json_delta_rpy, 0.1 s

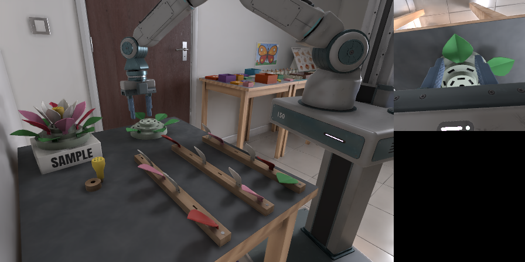R 598 -300 832, -2 9 -100, -97 -24 0, 51. Base. Camera 700 496 1080, -35 -86 -37, -93 36 2

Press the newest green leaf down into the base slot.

{"arm": {"position": {"x": -0.5, "y": 1.9, "z": 1.3}, "rotation": {"roll": 2.9, "pitch": 1.0, "yaw": 0.0}}}
